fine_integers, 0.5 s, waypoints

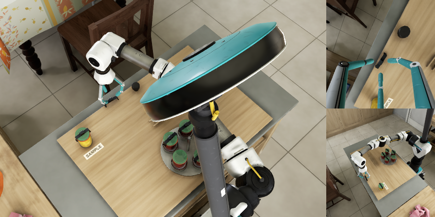R 810 -99 76, 0 0 -100, -100 6 0, 50, tips 0 -31 199, 27 16 200, -27 16 199. Base. Camera 35 276 1461, 36 -32 -88, -67 -74 0
80998,-9895,7632,-21550,22850,-57,4991,0,-3088,19930,2732,1562,19972,-2736,1604,19938,0,0,0

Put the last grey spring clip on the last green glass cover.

80575,-9859,4721,-20972,23395,-29,3200,0,-2132,19829,1675,948,19768,-1809,1043,19733,-11,-4,0
